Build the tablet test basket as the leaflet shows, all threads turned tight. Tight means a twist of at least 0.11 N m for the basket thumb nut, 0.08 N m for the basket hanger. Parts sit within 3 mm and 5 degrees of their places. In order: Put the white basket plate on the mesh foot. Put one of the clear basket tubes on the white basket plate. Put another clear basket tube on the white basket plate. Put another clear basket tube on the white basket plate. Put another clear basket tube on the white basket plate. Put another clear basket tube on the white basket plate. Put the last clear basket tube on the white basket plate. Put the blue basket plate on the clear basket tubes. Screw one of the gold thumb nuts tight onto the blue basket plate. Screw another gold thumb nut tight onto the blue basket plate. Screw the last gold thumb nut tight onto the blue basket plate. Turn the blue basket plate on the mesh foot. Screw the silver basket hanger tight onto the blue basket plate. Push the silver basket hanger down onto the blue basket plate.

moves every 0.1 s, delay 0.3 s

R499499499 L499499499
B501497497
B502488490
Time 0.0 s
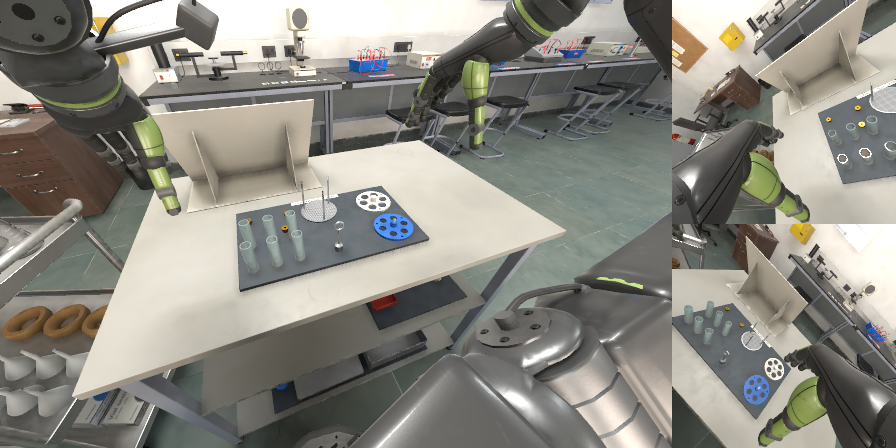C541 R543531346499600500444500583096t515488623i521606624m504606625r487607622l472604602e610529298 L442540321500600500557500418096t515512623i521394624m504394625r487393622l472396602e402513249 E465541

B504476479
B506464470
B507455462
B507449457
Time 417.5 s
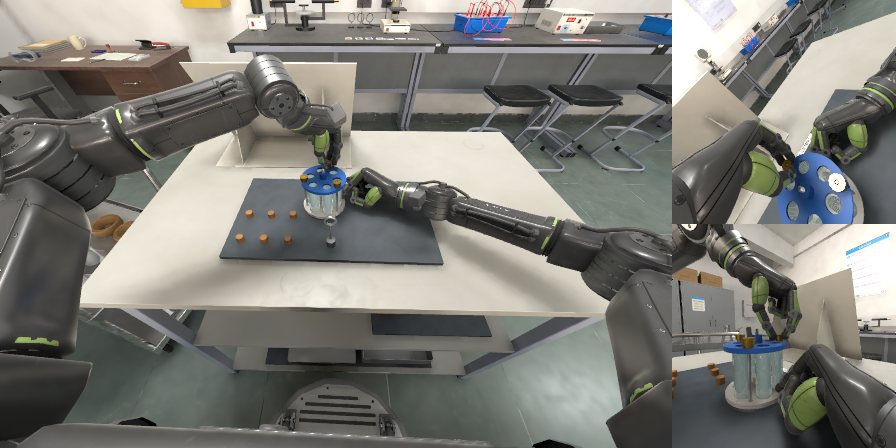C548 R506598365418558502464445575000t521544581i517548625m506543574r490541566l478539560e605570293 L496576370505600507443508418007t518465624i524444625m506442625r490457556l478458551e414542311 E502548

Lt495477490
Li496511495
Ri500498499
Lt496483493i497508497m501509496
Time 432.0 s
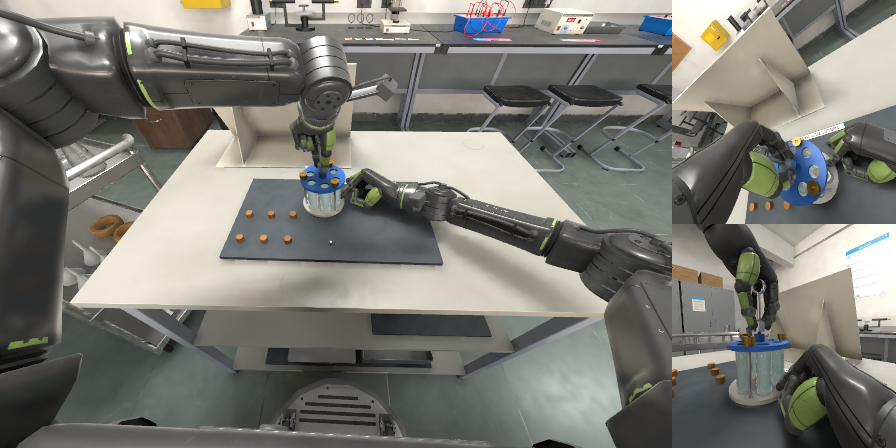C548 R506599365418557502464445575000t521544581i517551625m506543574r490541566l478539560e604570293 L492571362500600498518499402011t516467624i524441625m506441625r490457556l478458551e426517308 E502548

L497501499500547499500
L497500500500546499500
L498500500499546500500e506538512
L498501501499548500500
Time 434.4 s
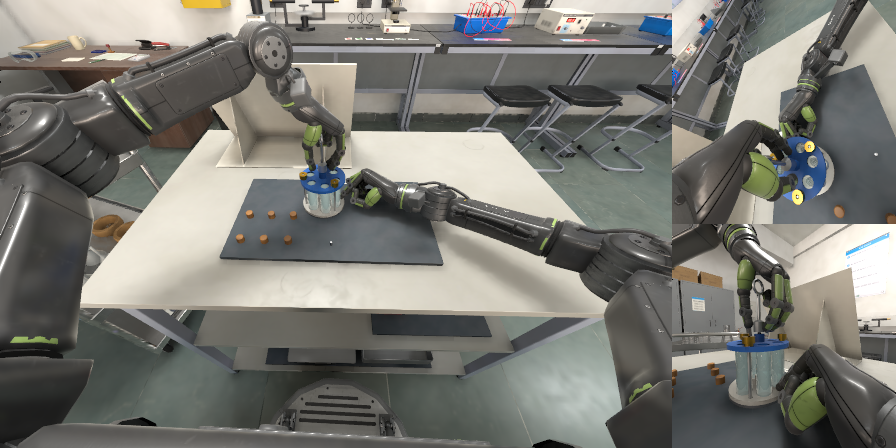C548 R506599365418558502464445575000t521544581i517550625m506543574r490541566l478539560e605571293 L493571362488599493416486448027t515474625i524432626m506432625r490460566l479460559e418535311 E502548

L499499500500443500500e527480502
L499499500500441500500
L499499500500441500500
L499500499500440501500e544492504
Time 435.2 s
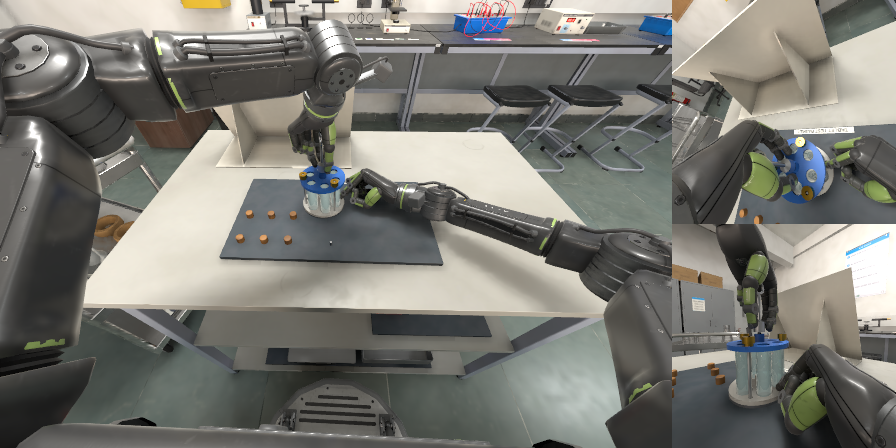C548 R506599365418558502464445575000t521544581i517550625m506543574r490541566l478539560e604570293 L493571362509599489561486422027t515474625i524432626m506432625r490460566l478461560e436520311 E502548

L500498499500463501500t500494499i500507499m500505500
L499500499500486500500t500495500i500507500m500501500
Lt500498499i499503499m500501499
Lt501492497i498505498m500504498r500500499l501500499
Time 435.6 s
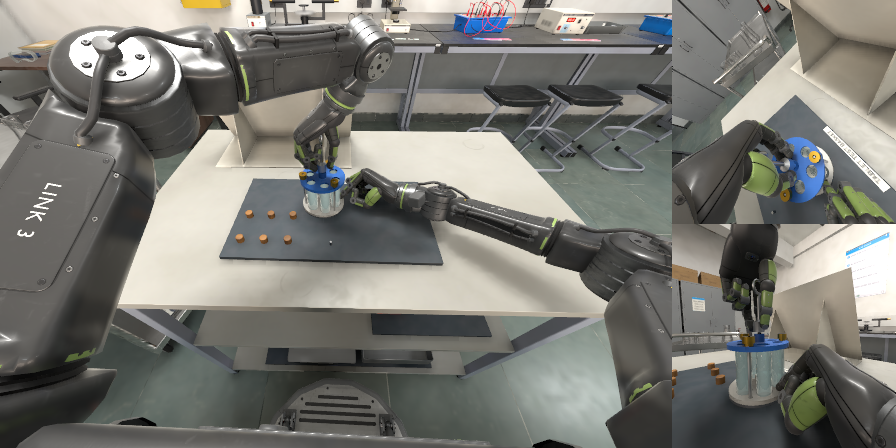C548 R506599365418558502464445575000t521544581i517551625m506543574r490541566l478539560e604570293 L493571362514599500599486496016t515469625i524438626m506436625r490460566l478461560e454522312 E502548

L499499499500503500500t502485495i498507497m500507497r500500497l501500497
L499499499500522500500t503482494i498509497m499508497e487487496
Ri499501500 L497499499500545500500r500500497l501500497
L497499500500557499500t501489497i498507498m500506498r500500497l501499497e461483495
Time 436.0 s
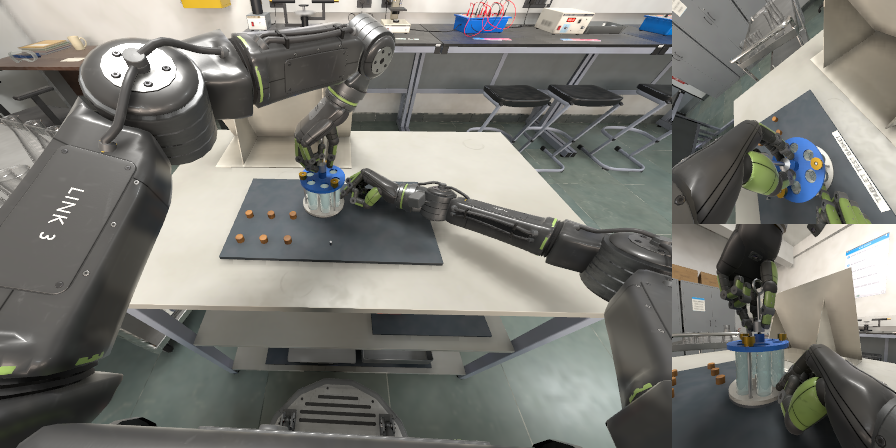C548 R506599365418558502464445575000t521544581i517551625m506543574r490541566l478539560e604570293 L493571362514599501599486508013t514467624i524441626m506437625r490460566l478461559e456523312 E502548

L498499500500559499500t500487495
L498498500500559499500t499485495i498508497r500500497l500500498
L499498500500559499500t499483494i498509497m500506498l500500498
L499499500500559499500r500499497l500500498
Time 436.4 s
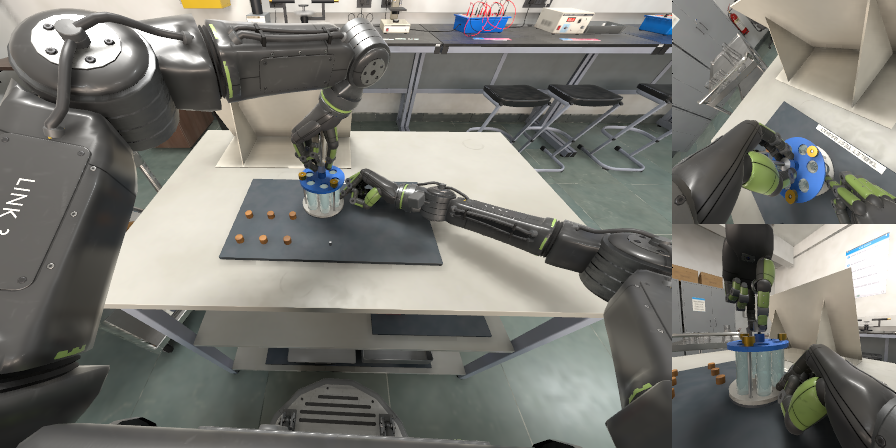C548 R506599365418557502464445575000t521544581i517551625m506543574r490541566l478539560e604571293 L492572362512599494589486456011t517466624i524441626m506439625r490460562l479461556e446517310 E502548

L499499499500559499500l500499498
L499499499500558499500t499483494r500499498e466519497
L499499499500557499500
L498499499500555499500t498484494m500507497r499499499l500499499
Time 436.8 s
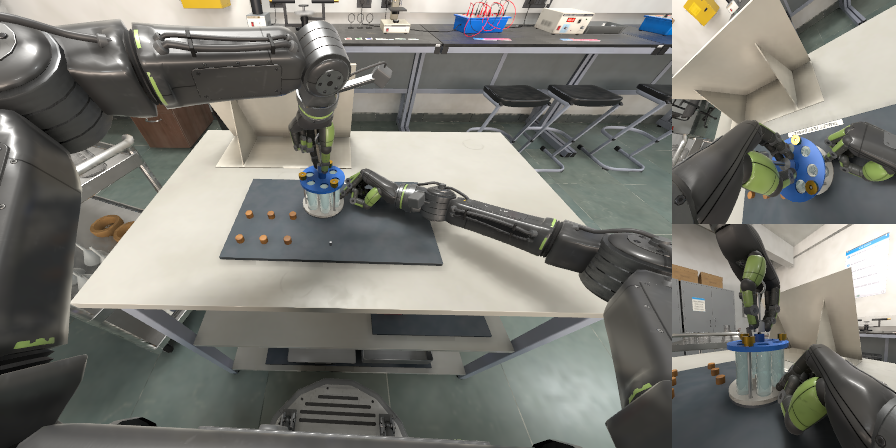C548 R506599365418557502464445575000t521544581i517551625m506543574r490541566l478539560e604571293 L492572362503599486523486404011t517466624i524441626m506439625r490460559l479460553e428519309 E502548

L498499500500554499500
L499499500500555499500e502532509
L498499500500556499500r500499499l500499500
L498499500499557499500t499492498i499505499m500504499
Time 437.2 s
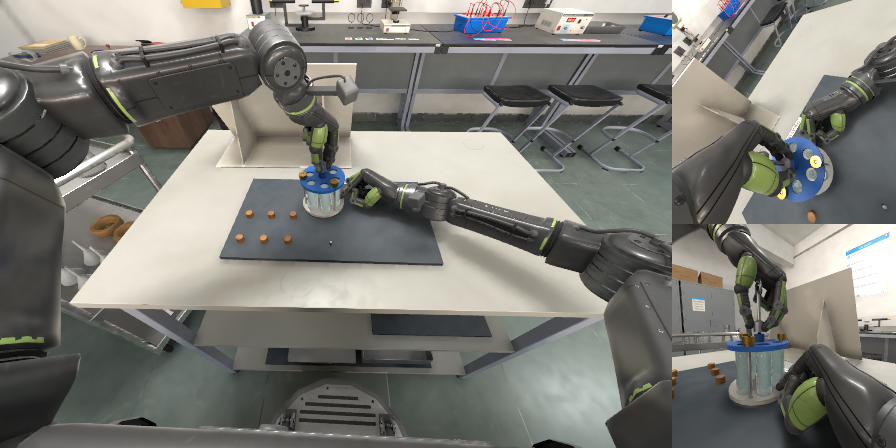C548 R506599365418558502464445575000t521544581i517551625m506543574r490541566l478539560e604570293 L492571361492599488444486418011t516466624i524441626m506438625r490459557l478459551e417528309 E502548

L498499499499557500500t501500500i500499500m500501500r500501500l500501500
L499499499499546500500t500502500i500498500m500498500r500501501l500501500
L500500499499523500500t500504500i500496500m500496500
L499500499500493500500t499507500i500491500m500492500r500500502l501500501
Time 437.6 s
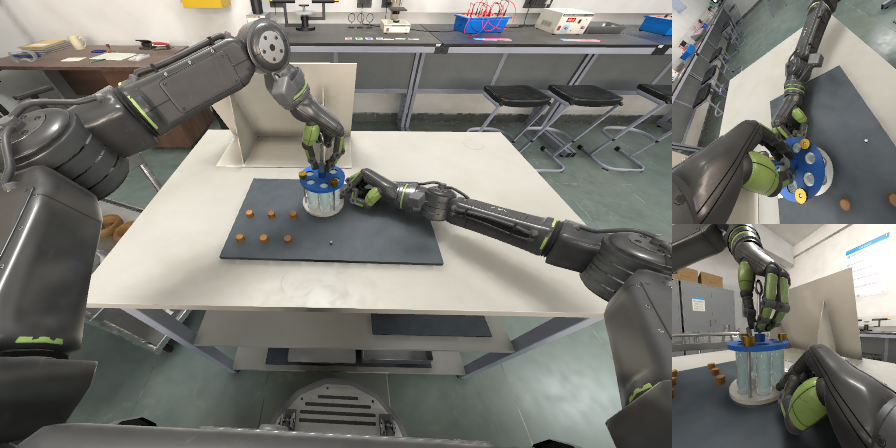C548 R506599365418558502464445575000t521544581i517551625m506543574r490541566l478539560e605570293 L492571362486599498402486485011t515466624i524440626m506438625r490458556l478458551e422539313 E502548

L499499500501464500500t499507500i500493499m500494500l501502503
L499499500500448500500t500504500i500496499m500499500r500501505l501501505
L499498500500445500500t500501500l500501503e474487490
L500499500500447500500i500501500
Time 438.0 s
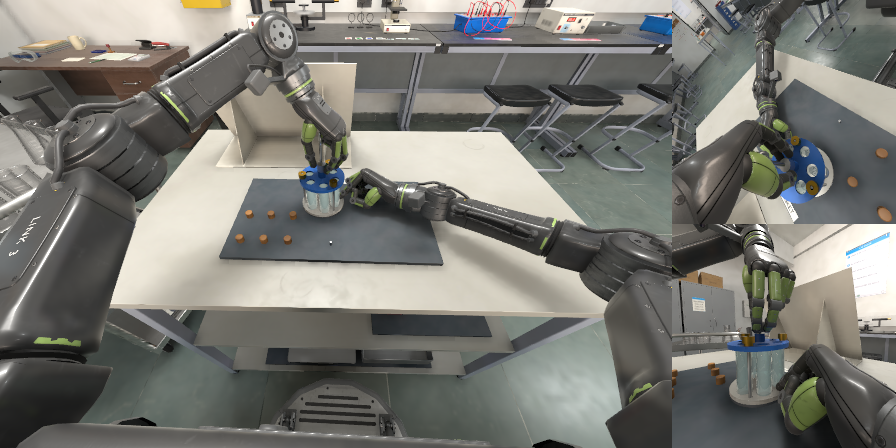C548 R506599365418557502464445575000t521544581i517551625m506543574r490541566l478539560e604570293 L492571361486599502403486520021t515471624i524435626m506433625r490459557l478459551e428541315 E502548

L500499500500446500500m501500500r500500502l500500502
L500499500500446500500r500500502e500479495
L500498500500445500500r500500502
L500499500500444500500r500500502l501500502
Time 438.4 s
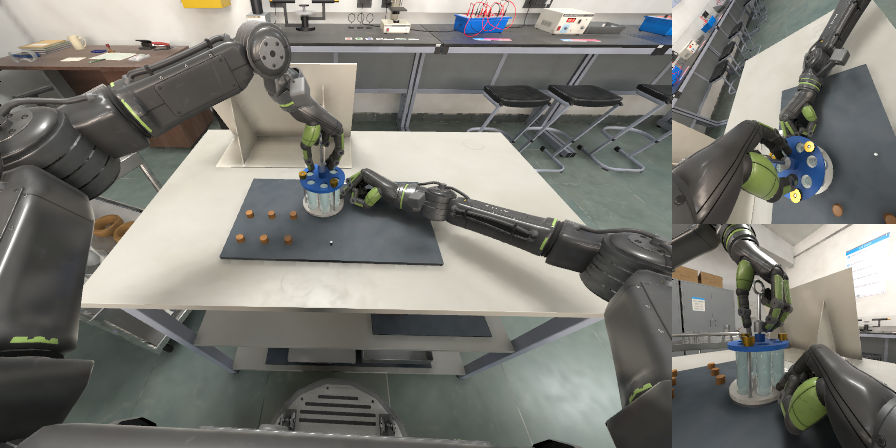C548 R506599365418558502464445575000t521544581i517551625m506543574r490541566l478539560e605570293 L492571361488599492417486446027t515474624i524432625m506432625r490460562l478461555e417536311 E502548

L500500500500443500500r500500502e527481503
L500499500500441500500
L499499500500440500500r500500501l500500501
Ri499500499 L499499499500441501500e542493505
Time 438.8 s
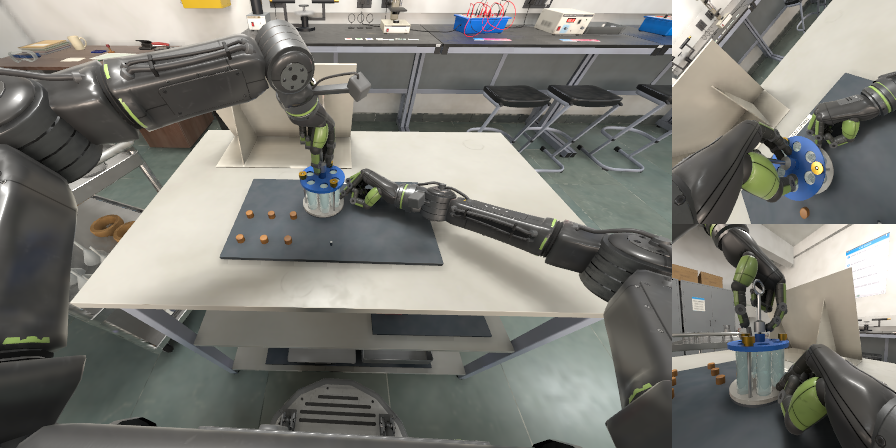C548 R506599365418558502464445575000t521544581i517551625m506543574r490541566l478539560e605571293 L492572362497599486482486403027t515474624i524432625m507432625r490460564l478461558e420528310 E502548

L499499499500441501500
L500500498500441501500t500495500i500505500m500505500e545495500
L499501498499441500500e546492497
L499498498500445500500t500495500i500505500m500505500
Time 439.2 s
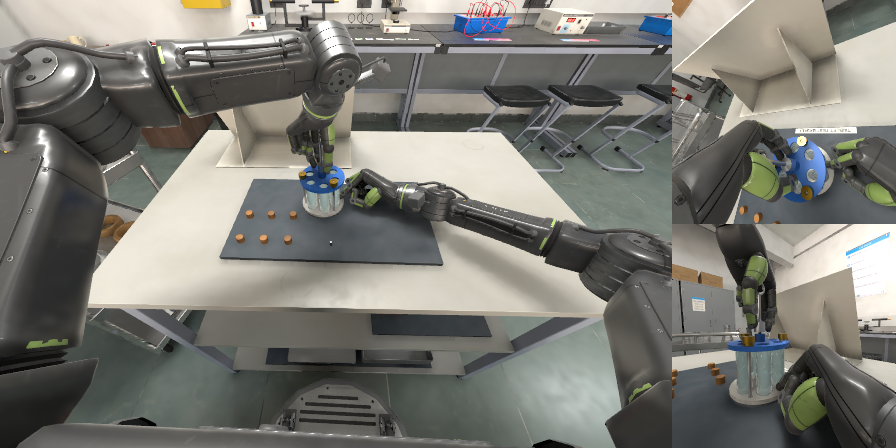C548 R506599365418558502464445575000t521544581i517551625m506543574r490541566l478539560e604571293 L492572362509599489563486423027t515474624i524432625m507432625r490460566l478461559e436523312 E502548

L499498498500466500500t500496500i500505500m500506500
L499501499500488500500t500496500i500505500m500505500
Lt500498500i500501500m500506500
Lt501495499i499503499m500502499
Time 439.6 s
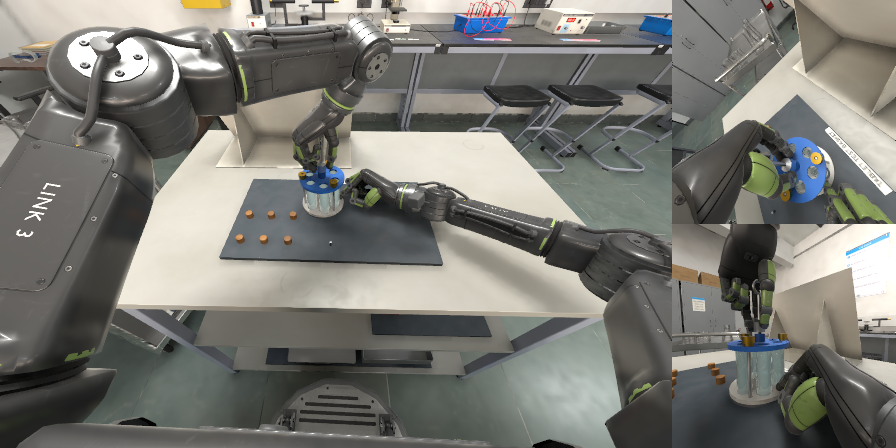C548 R506599365418557502464445575000t521544581i517551625m506543574r490541566l478539560e604571293 L492571362514599500599486497018t515470624i524437625m507437625r490460566l478461559e453522312 E502548

L500500500500504500500t501488496i499505498m499504497r500500498l501500498
L500500501500524500500t502484494i499508497m499506496r500500497e488488496
L499499502500546500500t501488496i499506498m499505498l501500497
L498499501500557499500t501488497i498508498m500506498r500500497e462484494
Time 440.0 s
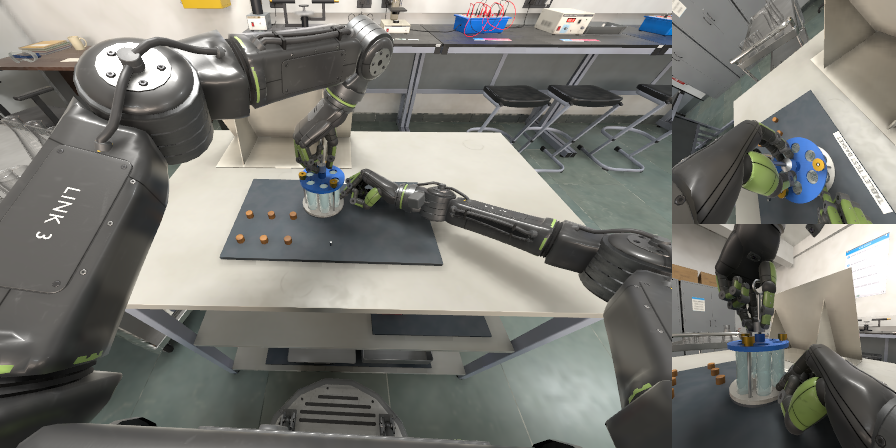C548 R506599365418558502464445575000t521544581i517551625m506543574r490541566l478539560e604571293 L492571362514599501599486508014t515469625i524439626m507441626r490460566l478461559e455523312 E502548

L499499500500559499500t501487496r500500497l501500498
L499499500500559499500t502485495i499508497m500506497r500500497l500500498
L500499499500559499500t501483494i499509497m500506497r500500497l500500498
L500499499500558499500m500507497l500500498
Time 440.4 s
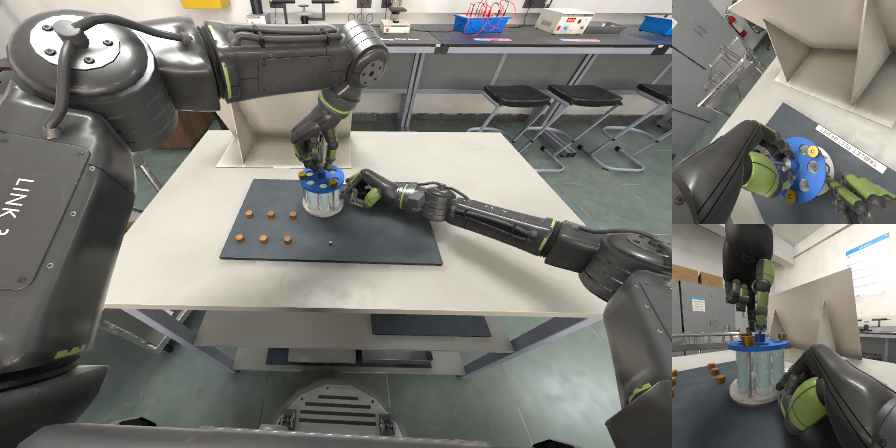C548 R506599365418557502464445575000t521544581i517551625m506543574r490541566l478539560e604571293 L492572362512599494588486454012t515467624i524440625m506441625r490460563l479461556e445517310 E502548

L501498499500558500500r500499497l500499498
L501498498500558500500l500499498e469519498
L500499498499557499500
Ri499501500 L500499498499555499500
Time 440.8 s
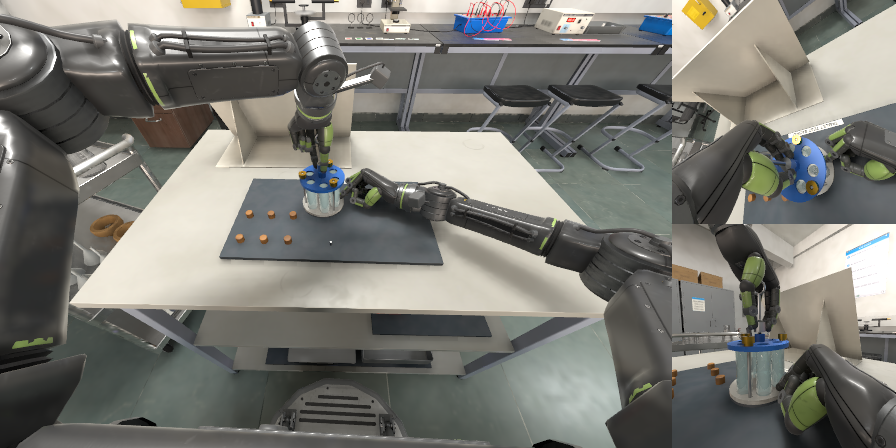C548 R506599365418558502464445575000t521544581i517551625m506543574r490541566l478539560e604570293 L492572362503599486521486403012t516467624i524440626m506440625r490460559l479460554e427519309 E502548

L500499498499554499500t500485495r500499499l500499499
L500499498499554500500e505532510
L499499498499555500500t500486495
L499499498499557500500t500493498i499505498m500504498
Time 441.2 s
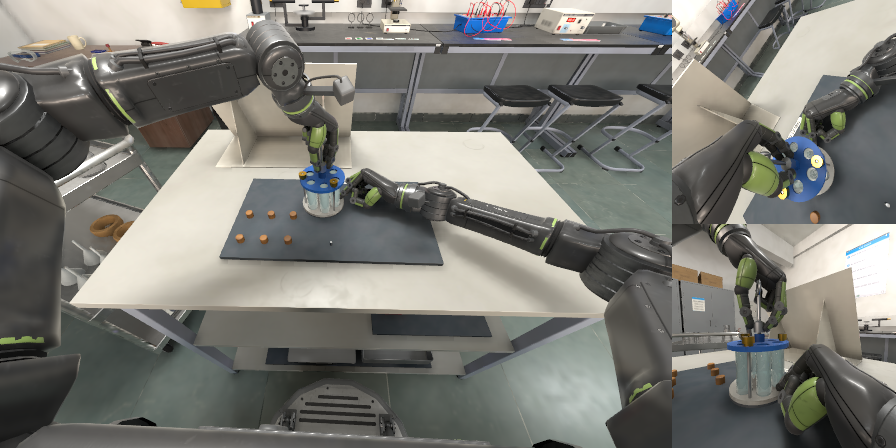C548 R506599365418558502464445575000t521544581i517550625m506543574r490541566l478539560e605570293 L492572362492599489442486420012t516467624i525439626m506440625r490459557l478460552e417529309 E502548

L499499497499558500500t500501500i500499500m500499500r500501501l500501501
L499499497499544499500t500503500i500498500m500498500
L499500498500521499500t500505500i500496500m500496500
L498499499500490500500t500507500i500493500m500493500r500500502l500500502
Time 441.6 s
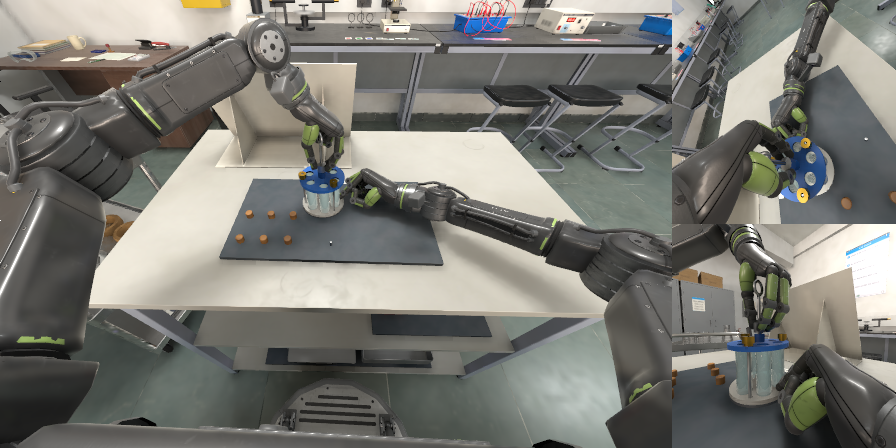C548 R506599364418558502464445575000t521544581i517550625m506543574r490541566l478539560e605570293 L492571362486599498402486487012t515467624i525439626m506440626r490458557l478459551e422540313 E502548

L498499501500462501500t500505500m500493499l501501504
L498499501500447501500i499497500m500496500r499499504l501501503e469490490
L499499500500445500500i499500500m500499500r500500504l501502503
L500499500501446500500m500501500l501501503
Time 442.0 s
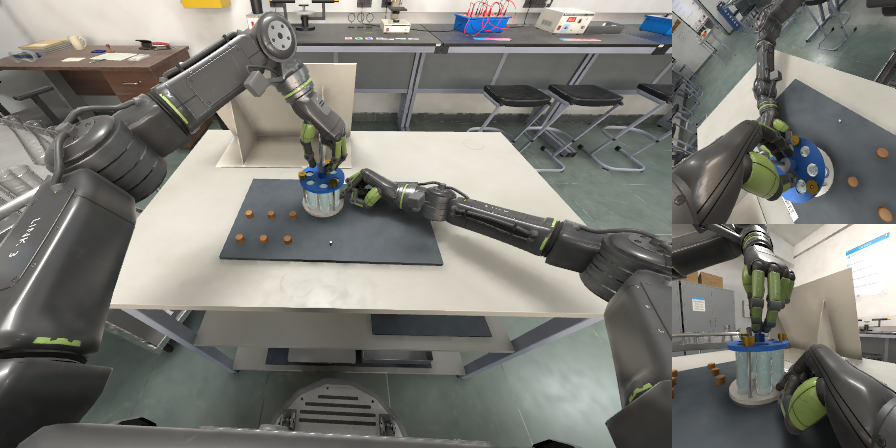C548 R506599364418557502464445575000t521544581i517551625m506543574r490541566l478539560e604570293 L492571361487599502403486518022t515472624i525434626m506435626r490459558l478460552e428541315 E502548

L501499500500447500500r500500502
L501499500500446500500r500500502e501478495
L500499500500444500500l500500501
L500499500500444500500r500500502l500500501
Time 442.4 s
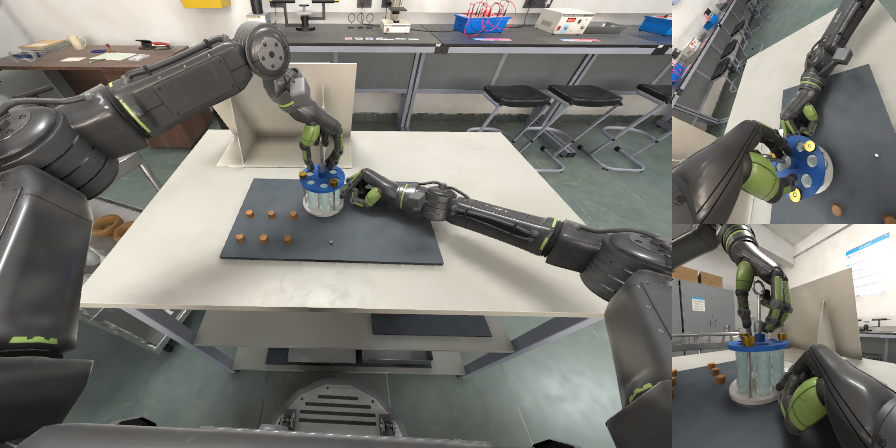C548 R506599365418558502464445575000t521544581i517551625m506543574r490541566l478539560e605570293 L492571362488599492418486444028t515475624i524432626m506431625r490459562l479461557e417536311 E502548

L499499500500443500500e527482503
L499499500500441500500l500499501
L499499500500440500500
L500500499500440501500e543493505
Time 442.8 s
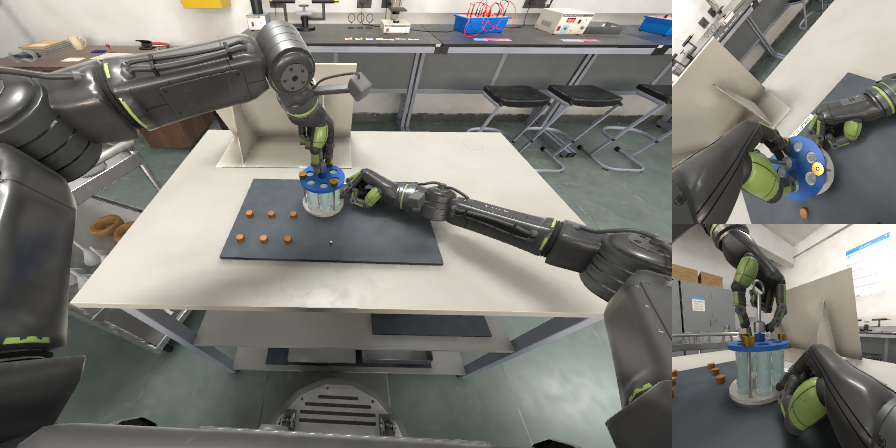C548 R506599365418558502464445575000t521544581i517551625m506543574r490541566l478539560e605570293 L492572362498599486484486402027t515475624i524432626m506432625r490459565l479461559e421528310 E502548

L499500499500441501500
L499499498500441501500t500496500i500506499m500505500r500501501e545494500
L499501498499441500500e546492496
L499498498500447500500i500506500m500505500
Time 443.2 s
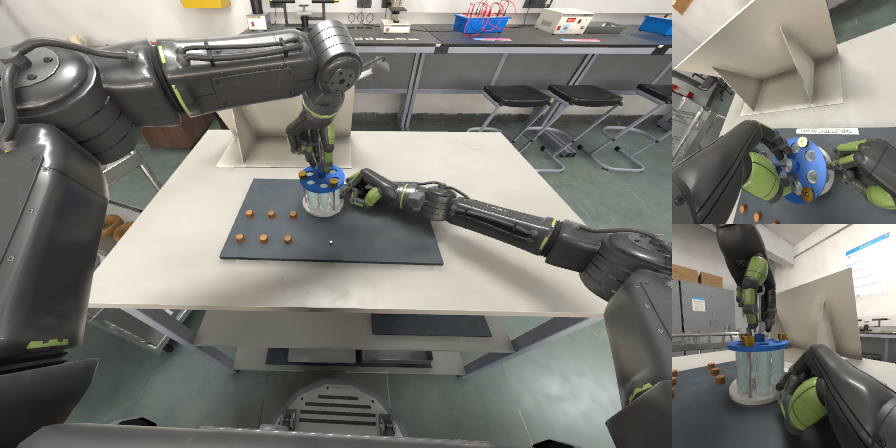C548 R506599365418558502464445575000t521544581i517551625m506543574r490541566l478539560e604570293 L492572362509599490564486425027t515475624i524432626m506432625r490459565l479461560e436523312 E502548

L499498499500468500500t500497500i500504500m500505500
L499500499500489500500t500497500i500504500m500505500
Lt500497500i500505500m500505500
Lt500501500i500502500m500500499
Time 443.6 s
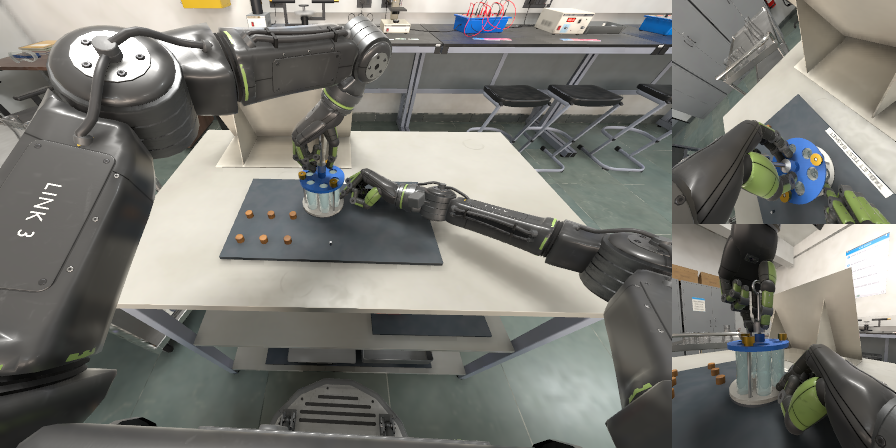C548 R506599365418557502464445575000t521544581i517551625m506543574r490541566l478539560e604570293 L492571362514599500599486498019t515471624i524438625m506437625r490460566l479461560e454521312 E502548

Lt500494498i499502499m500502498r500500499l500500499
Lt501487496i499504498m500505497r500500497l500500497
hold
L499500499t500489497i499505498r500500497l501500497
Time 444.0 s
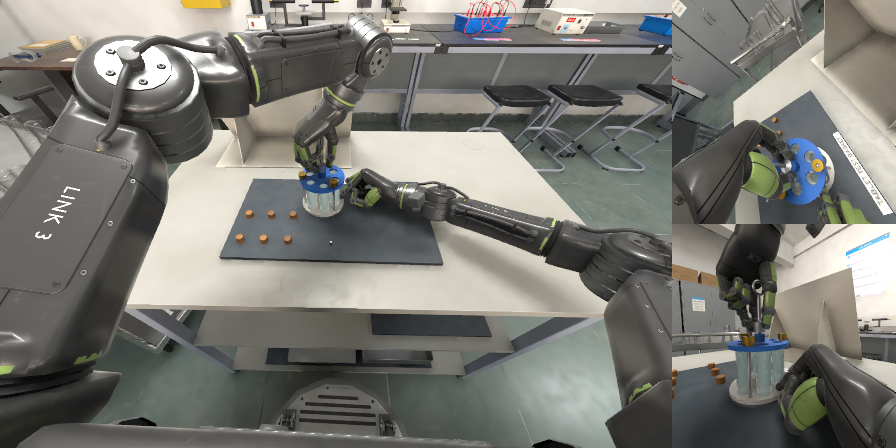C548 R506599365418558502464445575000t521544581i517551625m506543574r490541566l478539560e604570293 L492571362514599501599486508015t515471624i524441626m506440625r490460566l479461560e456522312 E502548

Lr500500497l501499498
Lr500500497l501499498
Lr500500497l500500498
hold
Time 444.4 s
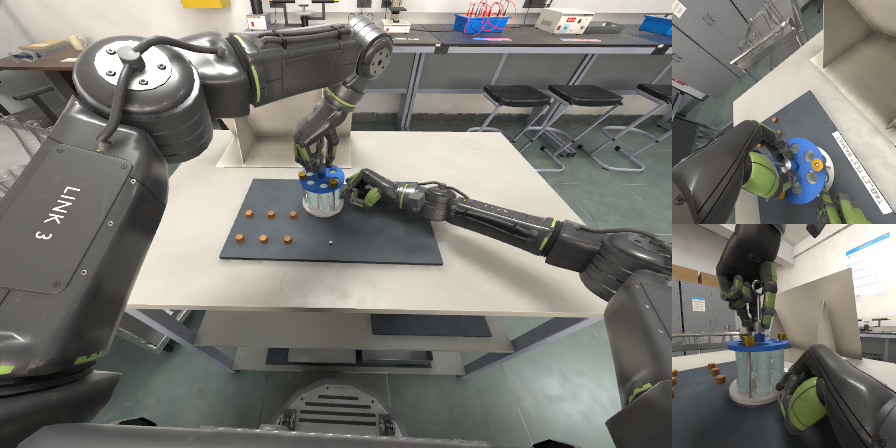C548 R506599365418557502464445575000t521544581i517551625m506543574r490541566l478539560e604570293 L492571362514599501599486508013t516469624i524441625m506441624r491460563l479460556e455523312 E502548

L499500500500515500500r500500497l500500498e494488496
L500500500500538500500
L500500500500554499500t500489497r499499498l500499498e466482494
L500500500500559499500
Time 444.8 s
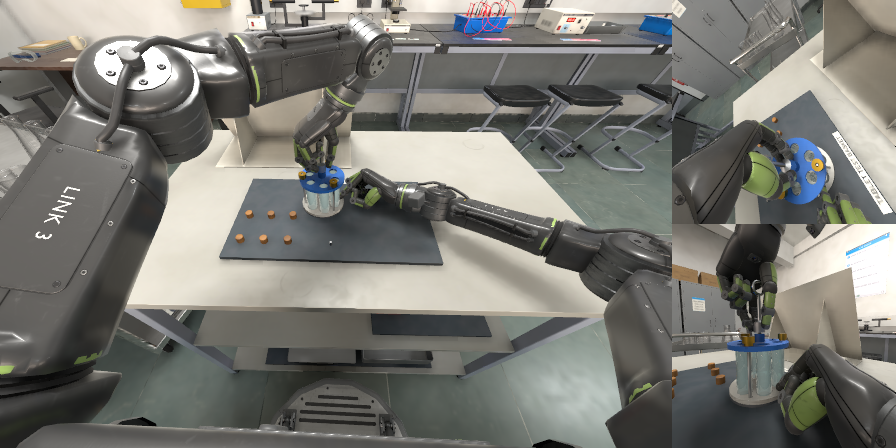C548 R506599365418557502464445575000t521544581i517551625m506543574r490541566l478539560e604570293 L492572362514599501599486505012t516469624i524441625m506441624r491460560l479460554e455523312 E502548

L500500499500559499500t500487496i499506498m499506498
L500500499500559499500t501485496i499507498r500499499l500499499
L500500499500559499500m500507498
L500500498500559500500i498508497r500498499
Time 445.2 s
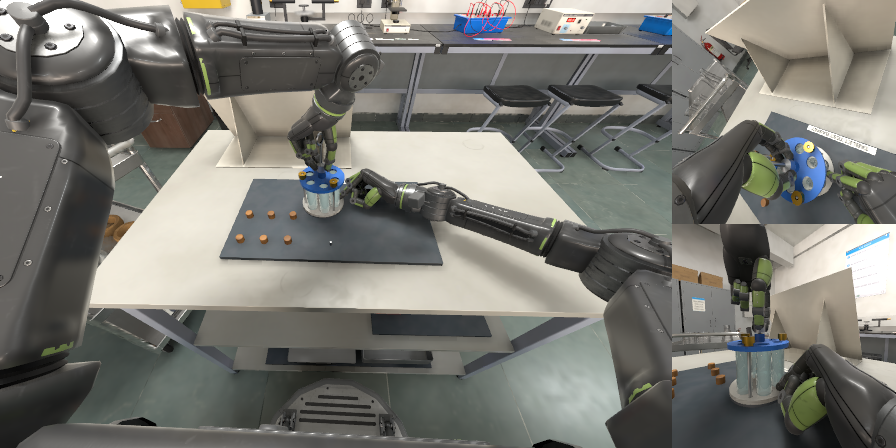C548 R506599365418557502464445575000t521544581i517551625m506543574r490541566l478539560e604571293 L492572362510599491574486434012t516469624i524441625m506440624r490460557l479459552e443516310 E502548

L500500498500558500500t499486495e466518498
L500500498500556499500
L500500498499554499500
L499500498499552499500
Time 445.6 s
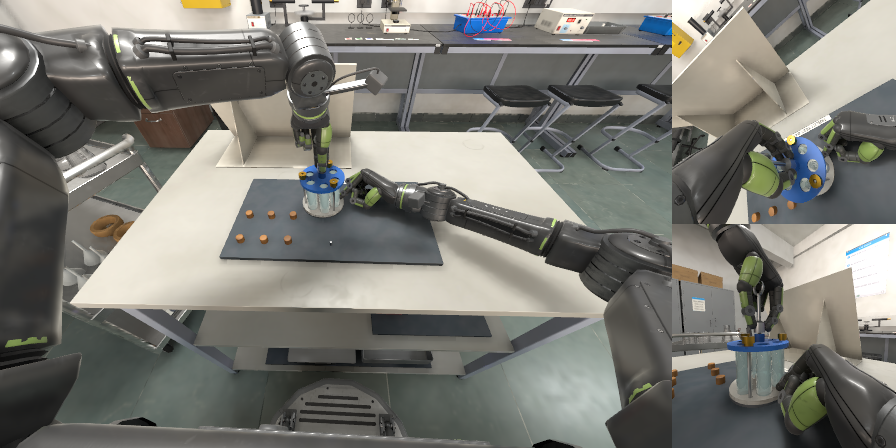C548 R506599365418558502464445575000t521544581i517551625m506543574r490541566l478539560e604571293 L492572362499599486498486401012t517467624i524440625m506440625r490458556l478458551e425519308 E502548

L499500498499551499500
L499500498499553499500e509538513
L499500498499555500500t499490497i499507498m499507497e519539514
L498501499499557500500t500497499i500502499m500502499
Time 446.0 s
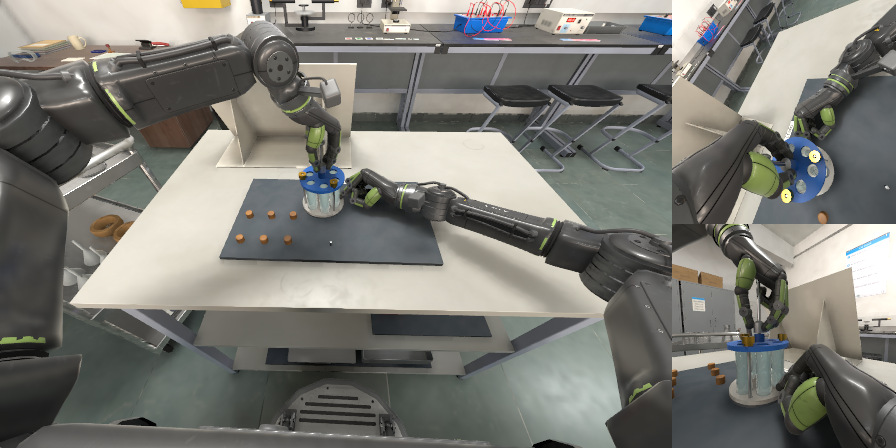C548 R506599365418557502464445575000t521544581i517551625m506543574r490541566l478539560e604571293 L492572362490599491428486432012t516467624i523440625m506440625r490458556l478458551e417529309 E502548

L498501498499555500500t500501500i500499500m500499500
L498500499499535499500t500503500i500497500m501496500
L499500499500509499500t500505500i500495500m500495500
L498499500501478501500t500506500i500493500m500493500r500501502l501502502
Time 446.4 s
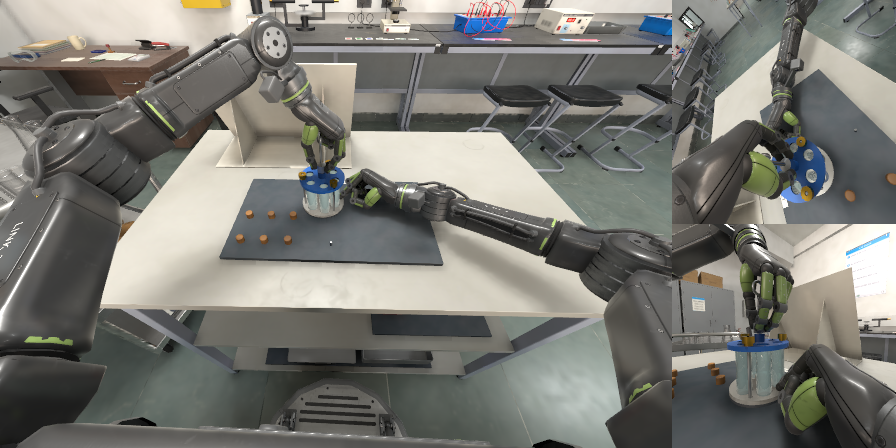C548 R506599365418558502464445575000t521544581i517551625m506543574r490541566l478539560e604571293 L492572362486599501401486506013t516468624i524439625m506439625r490458556l478458551e424542314 E502548

L498499501500454501500t499504500i500495500m500495500r500502506l501503503e469495491
L499499501500445500500m500498500r500500505l500502505
L500499500500446500500t499500501r500501503
L500499500500447500500r500500502l500500503
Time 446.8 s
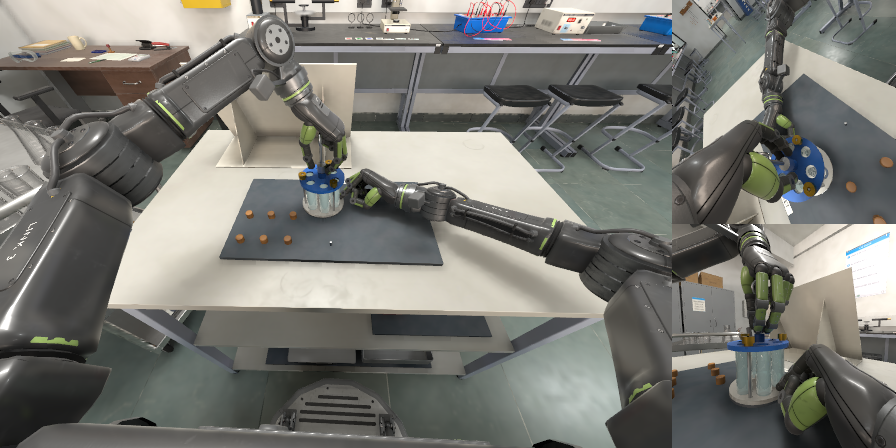C548 R506599365418557502464445575000t521544581i517551625m506543574r490541566l478539560e604571293 L492572362485599500401485503025t516473624i524433625m506433625r490458557l479459552e427543315 E502548

L500499500500446500500r500500502e493480493
L500499500501445500500r500500502l501500502
L500498500500445500500r500500502
L500499500500444500500r500500502l500500502
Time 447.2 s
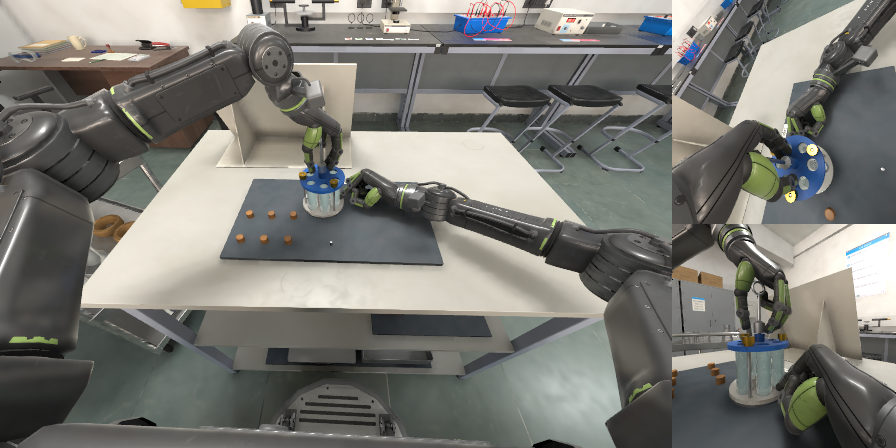C548 R506599365418558502464445575000t521544581i517551625m506543574r490541566l478539560e605571293 L492572362490599490429485431027t515474625i524432625m506432625r490459562l478461557e417538311 E502548

L500499500500441500500r500500502e531483505
L500499500500441500500l500500501
L499499500500441500500e540491506
L499500499500441501500e543493504
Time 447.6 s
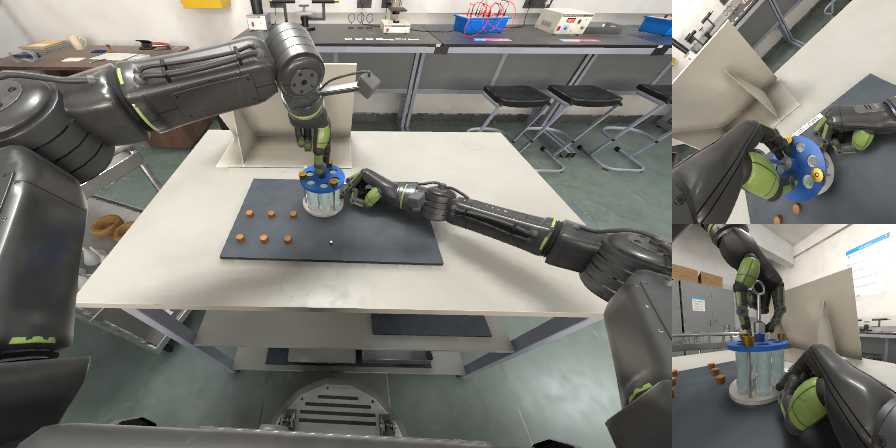C548 R506599365418558502464445575000t521544581i517551625m506543574r490541566l478539560e605570293 L492572362500599486502486401027t515474625i524432625m506432625r490459565l479461559e421530311 E502548

L499500498499440501500e546487500
L499500498499441501500t500494500i500504500m500505500e547485496
L499499499500441501500e546491494
L499499499501455500500t500494500i500504500m500505500
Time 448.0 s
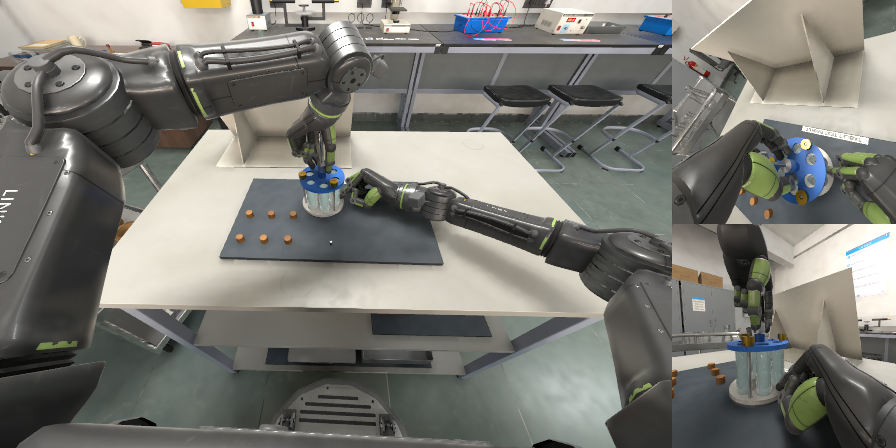C548 R506599365418557502464445575000t521544581i517551625m506543574r490541566l478539560e604570293 L492572362511599492578486439027t515474625i524432625m506432625r490459566l478461559e437525313 E502548

L499498499501478500500t500499499i500504500m500505500
L498500499500494500500i500504500m500505500
Li500504500m500505500
Ri500501500 Li500505500m500500499
